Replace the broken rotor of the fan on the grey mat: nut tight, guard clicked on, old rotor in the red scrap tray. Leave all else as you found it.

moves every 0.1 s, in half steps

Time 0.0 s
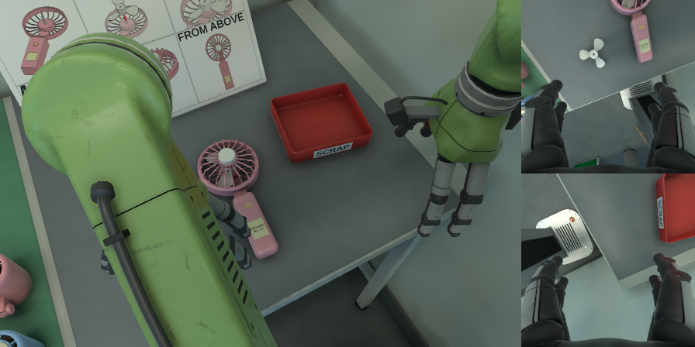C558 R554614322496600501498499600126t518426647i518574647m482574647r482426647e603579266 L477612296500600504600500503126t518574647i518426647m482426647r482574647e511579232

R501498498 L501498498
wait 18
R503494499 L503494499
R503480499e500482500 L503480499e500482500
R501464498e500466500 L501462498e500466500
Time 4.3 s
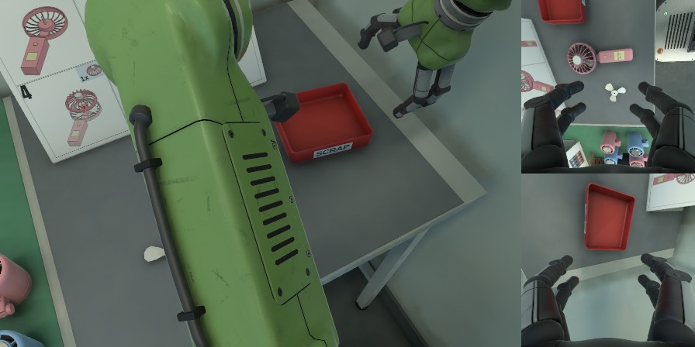C558 R549610366481592533459462583104t518439647i518559647m482559647r482441647e597572279 L487602315497598521517521404074t518550647i518460643m482460643r482540643e512567232

R499504525e501504504 L529514542512606529500t500491495i500511488m500511488r500489488e501506503
L528512544511606531500t500491492i500510493m500510493r500490493
L528512544510606535500t500491489i500504498m500504498r500496498
L528514544510604536500t500488488i500503499m500504499r500497499
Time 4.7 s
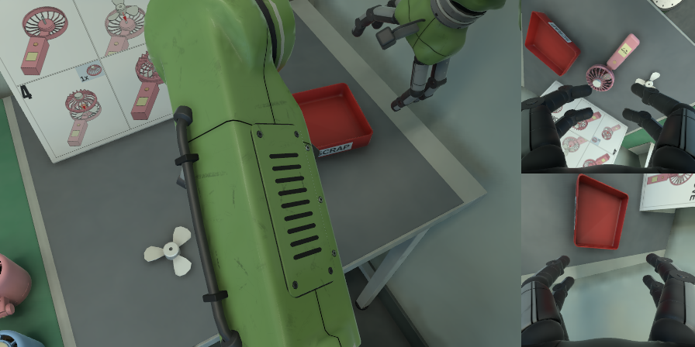C558 R549610369480591537457458580110t518437647i518563647m482563647r482437647e597572280 L493605324496595531442523422050t518537639i518472631m482472631r482528631e513568233

L528514544509602538500t500490492
L528514544508602540500t500493498i500505498m500505498r500495498
L529514540509602545500t500495502i500517493m500516493r500483493
L534514533509602547500t500504501i500500501m500499500r500500501
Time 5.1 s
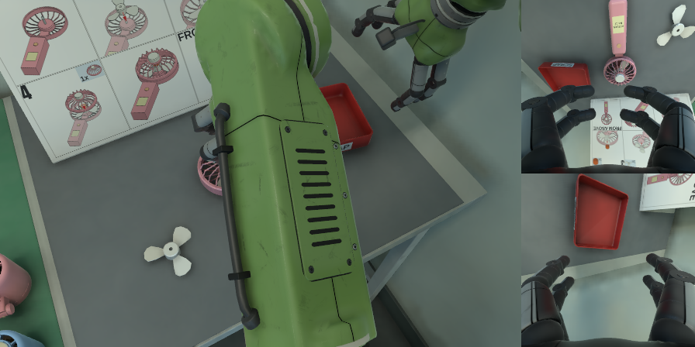C558 R548610369480591537457458580110t518437647i518563647m482563647r482437647e597572280 L499608334494592540401501483033t518527633i518478629m482478629r482522629e513569235

L540514519507600550500t500500498i500496502r500504502
L546514506507598552500t500499497
L552516495508596555500t500497498
L555516490508596555500
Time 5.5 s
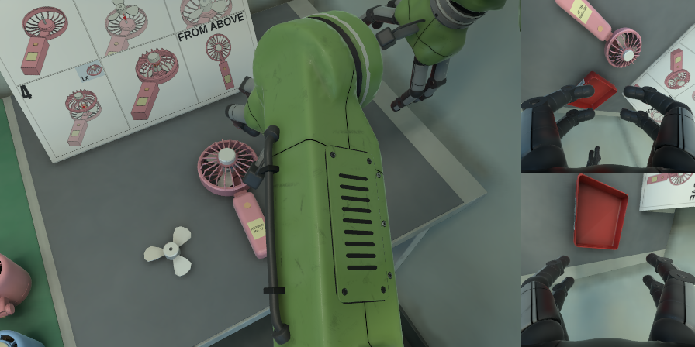C558 R549610369480591537457458580110t518437647i518563647m482563647r482437647e597572280 L508611337492587549420465549036t518526631i518474630m482474630r482526630e514570231

L556518488505594558500
L554518489505592560500
L553516491506592562500e494496471
L554516489505590564500e493494475
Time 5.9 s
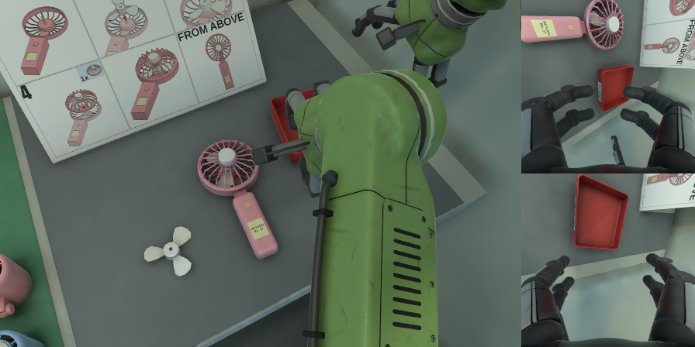C558 R549610369480591537457458580110t518437647i518563647m482563647r482437647e597572280 L519615336491582557487442581036t518526630i518474631m482473630r482526630e513570224

L555516490504588568500e491496481
L556518488503586570500e490500484
L555516490503584572500e491500489
Re499508502 L555516490503582572500e492498493
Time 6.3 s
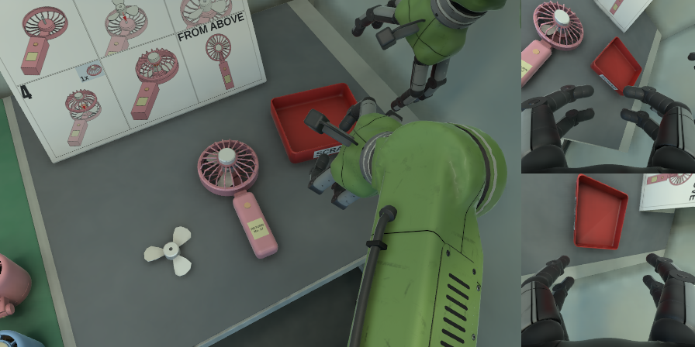C558 R548610369480591537457458580110t518437647i518563647m482563647r482437647e597571280 L530618334489575565561454564036t518526630i518474631m482473630r482526630e512569221

L554516489502580574500
L549516490502572570500
L538510493502554553500
L525506495502534534500
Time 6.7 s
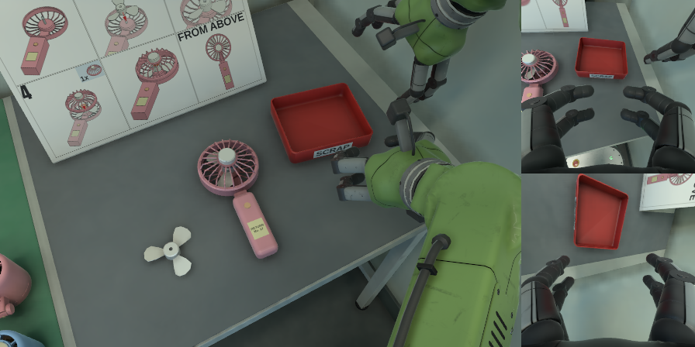C558 R549610369480591537457458580110t518437647i518563647m482563647r482437647e597572280 L540621333488569571597493523036t518526630i518474631m482473630r482526630e511569221

L511502497502518515500
hold
L501500498500500500500
hold
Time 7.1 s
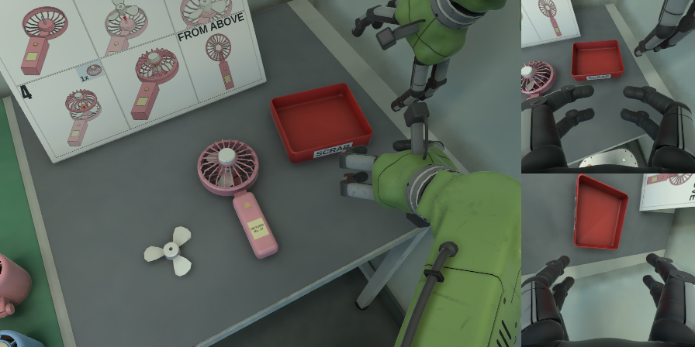C558 R549610369480591537457458580110t518437647i518563647m482563647r482437647e597572280 L542622333489568572599500515036t518526630i518474631m482473630r482526630e510569221

hold
hold
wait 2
R501498496 L499498496
hold
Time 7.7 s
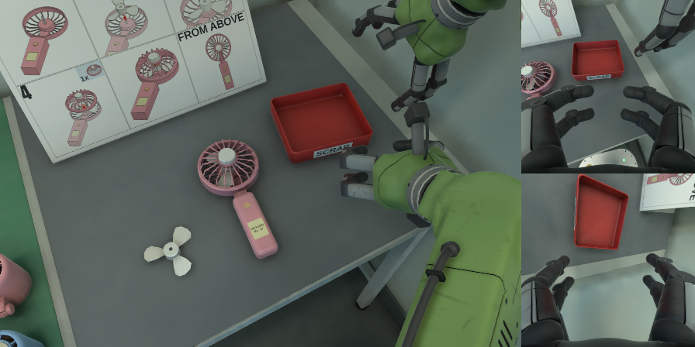C558 R549610369480591537457458580110t518437647i518563647m482563647r482437647e597572280 L542622333489568572599500515036t518526630i518474631m482473630r482526630e510569221

hold
hold
B501502505
B504508518
B508516536
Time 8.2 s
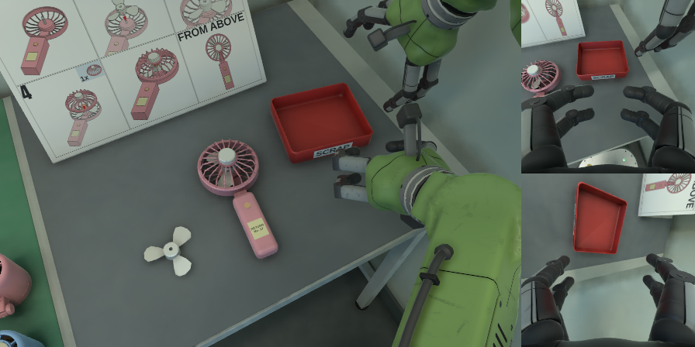C558 R543610368478591536455458578110t518437647i518563647m482563647r482437647e595572280 L537621332486568572598501519036t518526630i518474631m482473630r482526630e509569220

B511523553
B514528564
B515530569
B514530567
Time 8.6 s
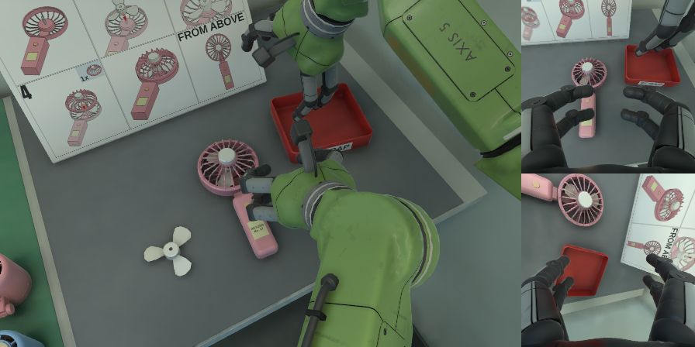C558 R503610362472591532441458569110t518437647i518563647m482563647r482437647e573572285 L504622326474568568593500536036t518526630i518474631m482473630r482526630e499569211

B512526561
B510521548
B507513532
hold
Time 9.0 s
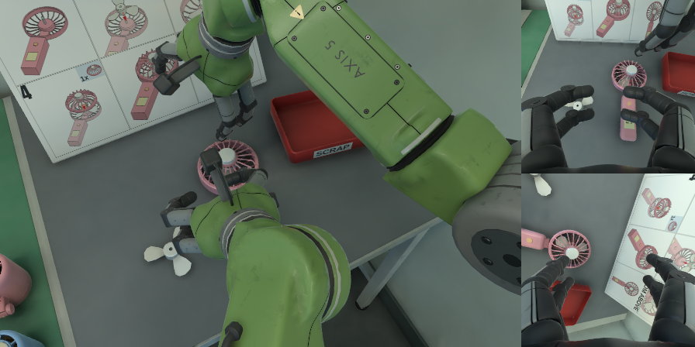C558 R479610353469591528433458561110t518437647i518563647m482563647r482437647e555572286 L484622317466568565588500547036t518526630i518474631m482473630r482526630e492569202

hold
hold
hold
hold
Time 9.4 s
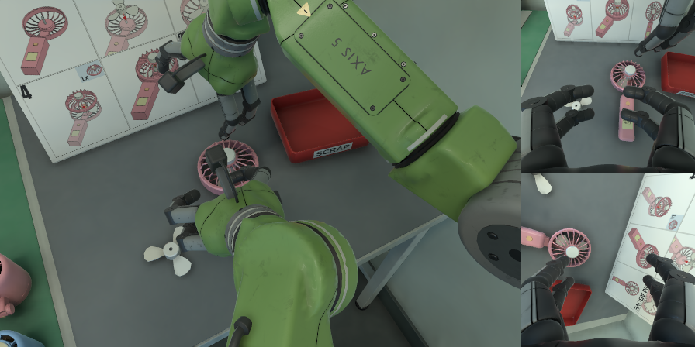C558 R480610355468591528433458561110t518437647i518563647m482563647r482437647e555572286 L486622318465568565588501547036t518526630i518474631m482473630r482526630e492569202

hold
hold
L501498498
hold
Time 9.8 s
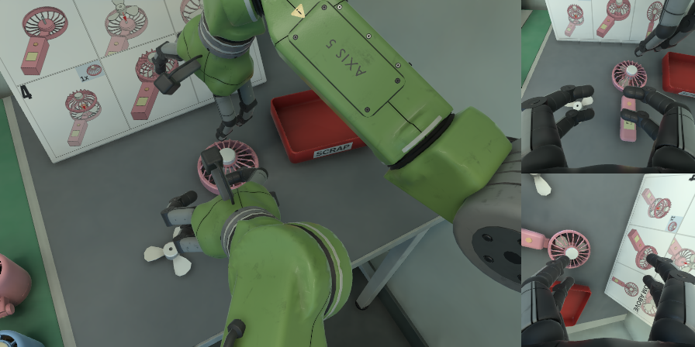C558 R479610354469591528433458561110t518437647i518563647m482563647r482437647e554572286 L485622318465568565588500547036t518526630i518474631m482473630r482526630e492569202

hold
R503500499500498500500 L504500501t500498500
R506508494496492492500 L511506505508502502500t500492500i500506500m500506500r500494500
R510520488493484483500 L520516510515506507500t500487500i500512500m500511500r500488500
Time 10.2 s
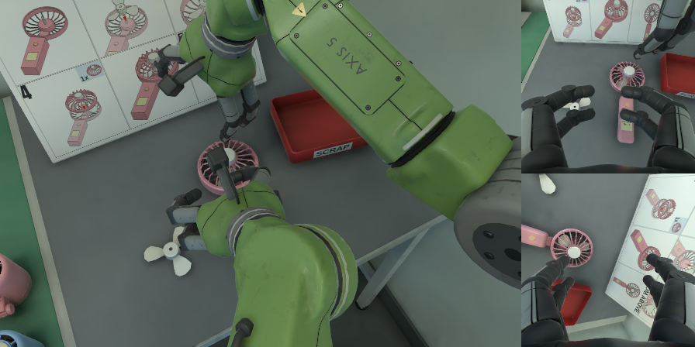C558 R481612354471592525429461559111t518437647i518563647m482563647r482437647e554572286 L486622319465565567589500546029t518521631i518477631m482476630r482523631e492570202

R516536482487470469500 L535532521526510512500i500512500m500512500r500488500
R522552475479458458500 L547544531535512517500t500493500i500505500m500510500r500495500
R525560474476454457500 L546550529531512514500t500500501i500505500m500505500r500495500
R524560476476458463500 L534548519522510509500t500502500m500503500
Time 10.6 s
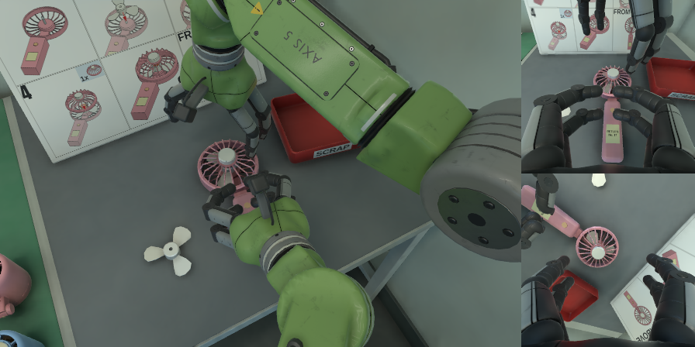C558 R485623349492600507408491539111t518437647i518563647m482563647r482437647e548569292 L494631325465547581592500540012t518513631i518486631m482487630r482514631e492574205

R518558483482472478500 L519542508513506504500t500499500
R509552490491486489500 L508534500t500497497i500507496m500508497r500493496
R504546495 L503520497t500499500i500501500m500501500r500499500
R501538496 L501508496t500499501
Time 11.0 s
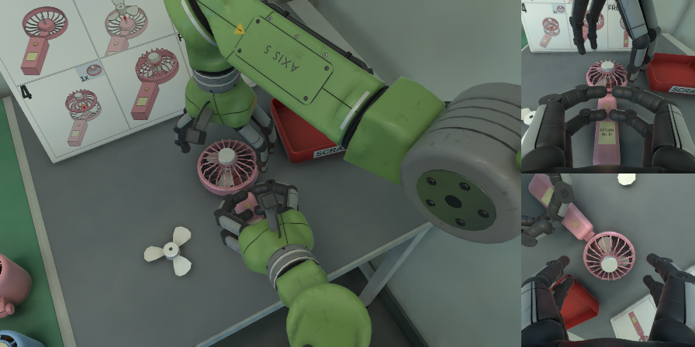C558 R487634347500600500405500530111t518437647i518563647m482563647r482437647e544568295 L496637326466544583592500538006t518512630i518490629m482491629r482510629e493577208

R501526496 L501502498t500500501i500497502r500503502
R501514498 Lm500498501
hold
hold
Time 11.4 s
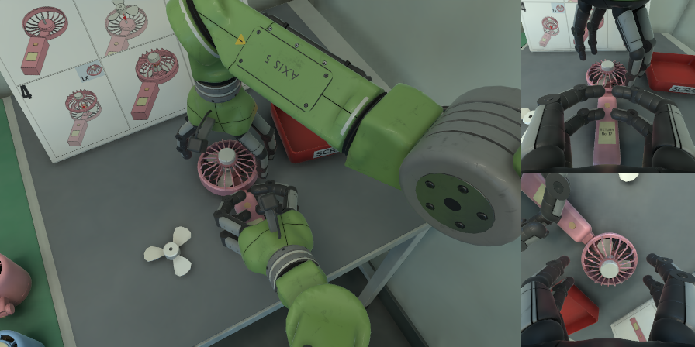C558 R487637347500600500405500530111t518437647i518563647m482563647r482437647e544569295 L496637326466544583592500538008t518512630i518488631m482488630r482512631e493577208

hold
hold
R501504498 L501502498
R498510499 L501508498500498500500
R498520499 L501514498
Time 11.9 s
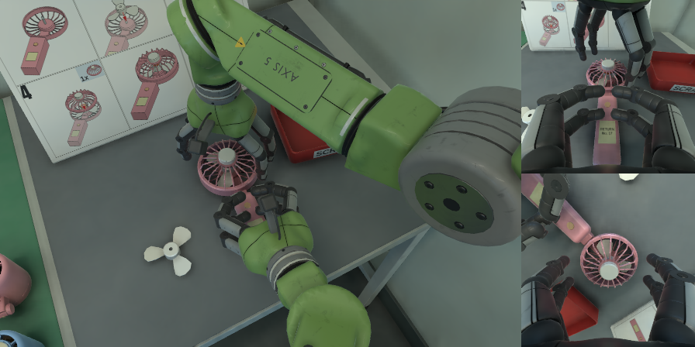C558 R487638347500600500405500530111t518437647i518563647m482563647r482437647e544569295 L496638326465544583592500539008t518512630i518488631m482488630r482512631e493577209

R498526499 L500516500499498502500
R501530498 L500516500
R501526498 L501514498
R503518499 L501518496
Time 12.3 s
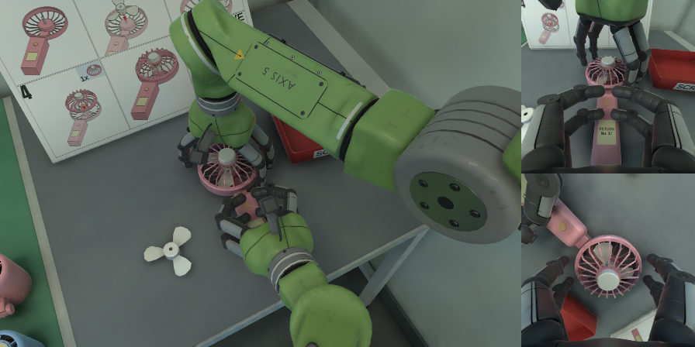C558 R487643347500600500405500530111t518437647i518563647m482563647r482437647e543569296 L496640326464543583592500539008t518512630i518488631m482488630r482511630e494577211

R501510498 L499522496498500499500
L500526494
L498528493
Lm500502502r500503502
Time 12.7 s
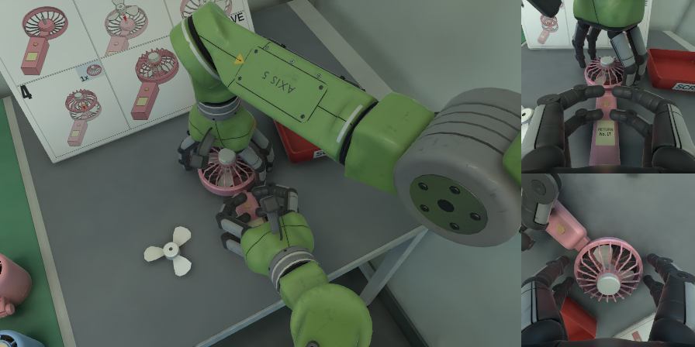C558 R487645346500600500405500530111t518437647i518563647m482563647r482437647e543569296 L496640327465543583592500539008t518512630i518488631m482486629r482510629e494577212

Lm500503502r500504503
hold
Lm500504503r500505504
hold
Lm500504503r500506504
R500502506
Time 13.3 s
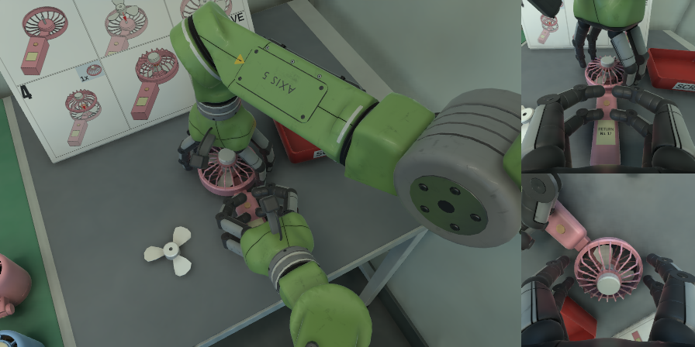C558 R487645346500600500405500530111t518437647i518563647m482563647r482437647e543570296 L496640327465544583592500539008t518512630i518488631m482487630r482510630e494577211

R501502509 Lm500504503r500506504
Lr500506504
hold
Lr500507504
hold
L499530496
L499532496r500507504
Rt500507500i500495500m500495500r500505500 L499534496
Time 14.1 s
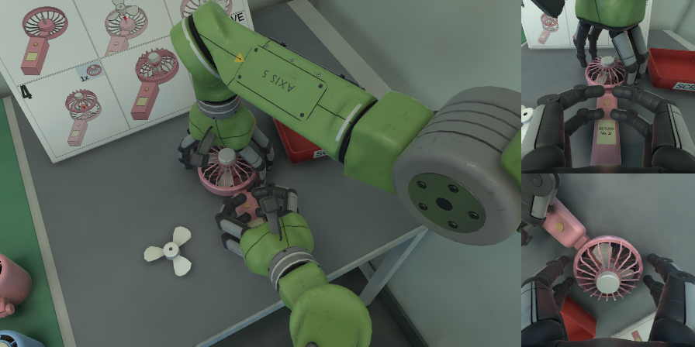C558 R487645347500600500405500530111t518437647i518563647m482563647r482437647e543569296 L496640326465544583592501539008t518512630i518488631m482487630r482511630e494577211

Rt500513500i500489500m500489500r500511500 Lr500508504
Rt500512500i500488500m500488500r500512500
Ri500489500m500489500r500511500
Rt500500501i500492501m500492501r500507501
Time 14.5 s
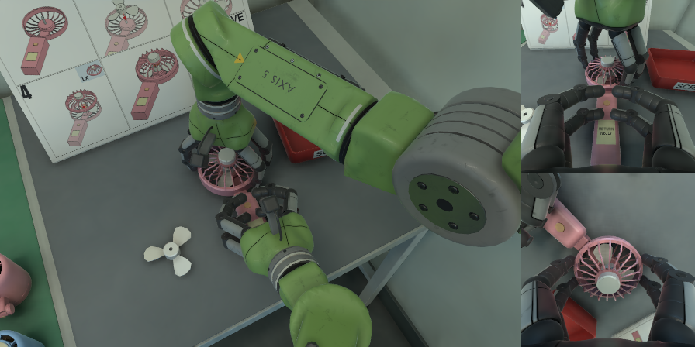C558 R487645347500600500405500530092t518446647i518554646m482555646r482446646e543569296 L496640326465544583592501539008t518512630i518488631m482487630r482511630e494577212

Rt500517501i500469499m500468499r500531499 L498534493m500504502r500508505
Rt500534497i500448490m500447490r500552490
Rt500540494i500442485m500441485r500560485 Lr500509505
Rr500560484
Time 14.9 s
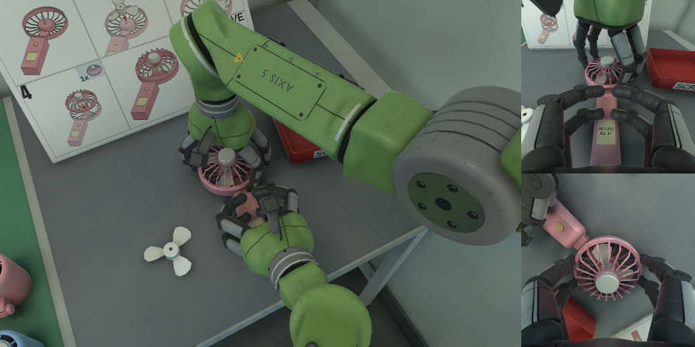C558 R486644347500600500405500530087t520448647i518551647m482552647r482447647e543569296 L496640326465543583592501539008t518512630i518488631m482488630r482511630e494577212

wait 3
R503500503
R503496503
R503494505 Lr500510506
R501490504
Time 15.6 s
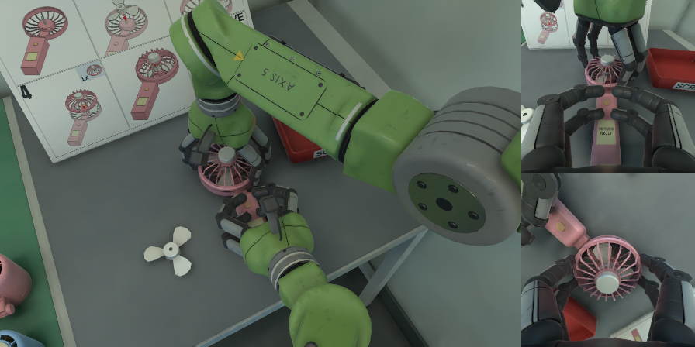C558 R487644347500600500405500530087t520448647i518551647m482552647r482447647e543569296 L496640326465544583592501539008t518512630i518488631m482488630r482511630e494577211

R501490503
R501488503
R501488504t498537494i501445485m501443485r501558484
R501486504
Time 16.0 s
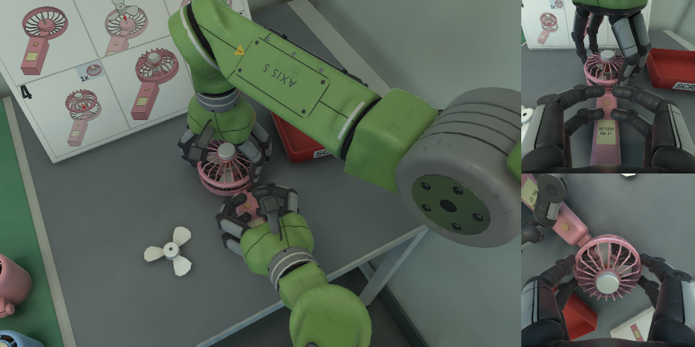C558 R487641347500600501405500530087t520448647i518551647m482552647r482447647e543569296 L496640326465543583592501539008t518512630i518488631m482488631r482511630e494577211

R501482504
R501478504 Lr500511506
R501476504i501445485m501444485r501558485
R503478505
